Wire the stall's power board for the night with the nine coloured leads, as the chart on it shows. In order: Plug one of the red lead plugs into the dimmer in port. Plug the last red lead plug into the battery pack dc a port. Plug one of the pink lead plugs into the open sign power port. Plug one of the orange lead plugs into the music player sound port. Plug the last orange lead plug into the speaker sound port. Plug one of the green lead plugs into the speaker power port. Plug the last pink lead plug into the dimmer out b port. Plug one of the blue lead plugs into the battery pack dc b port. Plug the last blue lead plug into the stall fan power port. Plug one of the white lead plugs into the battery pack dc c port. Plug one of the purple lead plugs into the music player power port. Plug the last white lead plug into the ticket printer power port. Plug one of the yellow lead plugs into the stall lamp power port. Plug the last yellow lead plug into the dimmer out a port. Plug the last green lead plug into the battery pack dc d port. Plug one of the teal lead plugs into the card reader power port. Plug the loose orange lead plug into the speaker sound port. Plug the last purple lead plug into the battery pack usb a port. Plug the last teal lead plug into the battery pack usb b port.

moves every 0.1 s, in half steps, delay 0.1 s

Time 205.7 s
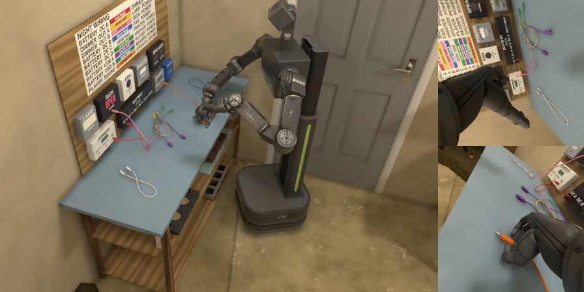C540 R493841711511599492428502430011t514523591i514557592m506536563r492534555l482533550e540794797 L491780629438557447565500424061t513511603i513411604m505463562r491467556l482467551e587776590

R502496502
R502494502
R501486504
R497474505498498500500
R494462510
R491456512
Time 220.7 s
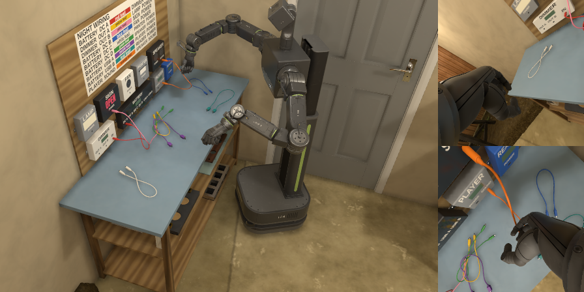C540 R460791758464562430505576565011t514523590i514557592m505536562r492534555l482533550e533737820 L503792597480596479585528545010t514477591i515445592m505464563r492466555l482467550e600772587

R616528424525450513500 L525514441538434512500e508442480
R610522434519452522500 L523512450533442511500e503450485
R587512441512462526500 L518508461527452508500e499458488
R557504452505474523500 L512506473518466506500e498472492
R529500467502486516500 L509502484511478504500
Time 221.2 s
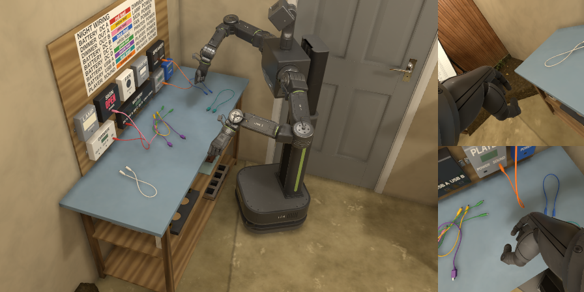C540 R482797741480572433473561574012t514522591i514557592m505536562r492534555l482533550e531738818 L507795585477597496553515583010t514477591i515445592m505464563r492466555l482467550e602760582

R512498483
L503498497
hold
hold
hold
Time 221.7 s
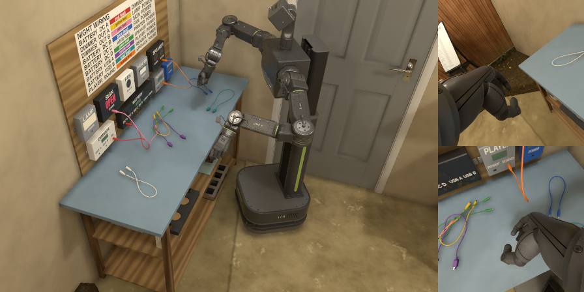C540 R486797737479571433464558573012t514522591i514557592m505536562r492534555l482533550e529738817 L508796583476597499544512589010t514477591i515445592m505464563r492466555l482467550e602757582

B500502496
B502506485
B504512470
B506518456
B508523444
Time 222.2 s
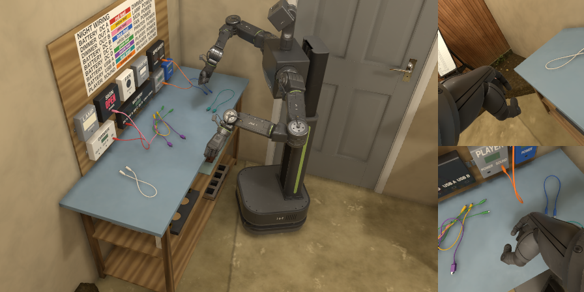C540 R487797741475571434469558575012t514522591i514557592m505536562r492534555l482533550e534738818 L499795586476597500550512586010t514477591i515445592m505464563r492466555l482467550e595758579

B510527435
B511529430
B511529430
B510527433
B509524440
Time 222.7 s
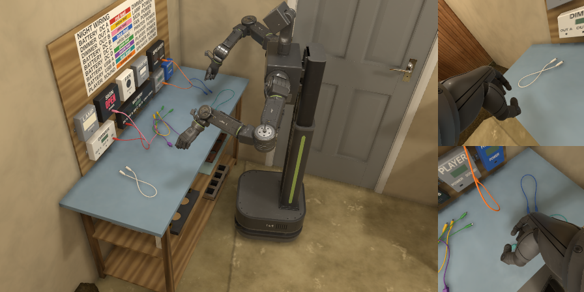C540 R494797754459571443488558580012t514522591i514557592m505536562r492534555l482533550e558738818 L468796601477597506570512571010t514477591i515445592m505464563r492466555l482467550e561758572

B507520450
B505515463
B503509478
B501505490
B499506488
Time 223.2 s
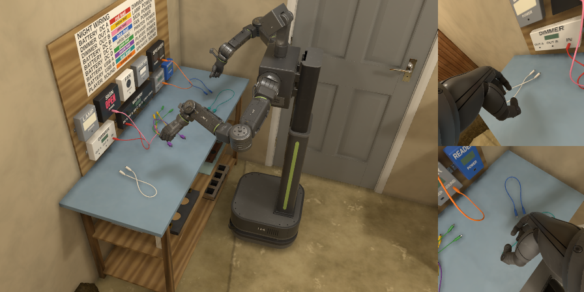C540 R500797761451571449500558581012t514522591i514557592m505536562r492534555l482533550e575738815 L452796614478597510579512560010t514477591i515445592m505464563r492466555l482467550e536758571

B498511474
B497518458
B497524446
B497528437
B497531432
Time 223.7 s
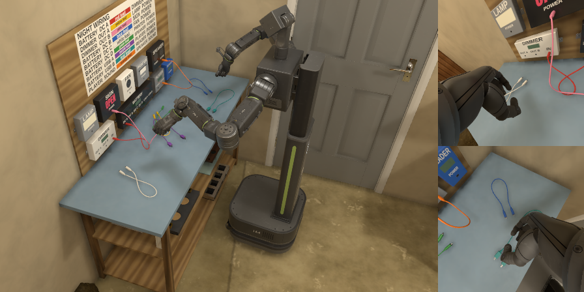C540 R510797766445571456512558580012t514522591i514557592m505536562r492534555l482533550e589738809 L442795627480597512587512548010t514477591i515445592m505464563r492466555l482467550e522757572

B497531430
B497530432
B497527439
B497523449
B498517462
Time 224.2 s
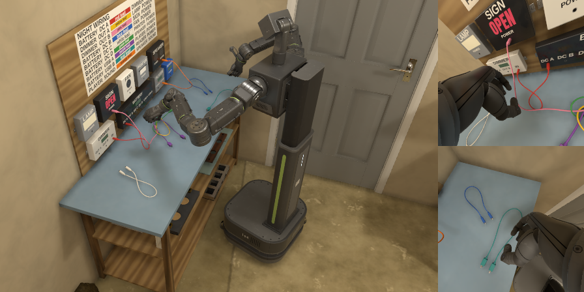C540 R529797769436571471531558575012t514522591i514557592m505536562r492534555l482533550e616738792 L428796651484597517596512525010t514477591i515445592m505464563r492466555l482467550e492758579

B499510477
B499504489
B497504488
B494509476
B490515461
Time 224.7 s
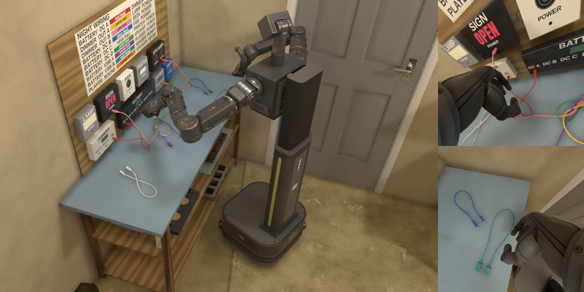C540 R536797770434571477537559572012t514522591i514557592m505536562r492534555l482533550e626738784 L426796661485597518598512517010t514477591i515445592m505464563r492466555l482467550e482758584

B487519448
B485523438
B485526431
B484526429
B484525432
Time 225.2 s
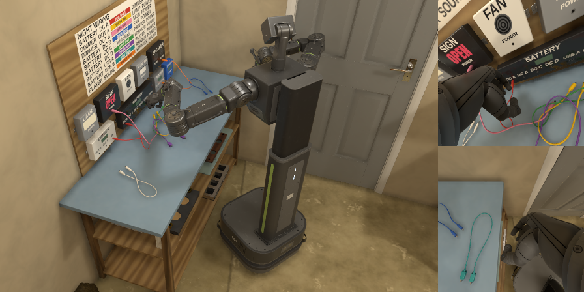C540 R559797765430571492552558562012t514522591i514557592m505536562r492534555l482533550e647738761 L428795682489597521599512496010t514477591i515445592m505464563r492466555l482467550e467757594

B485523438
B488520446
B491515459
B494510474
B497504488
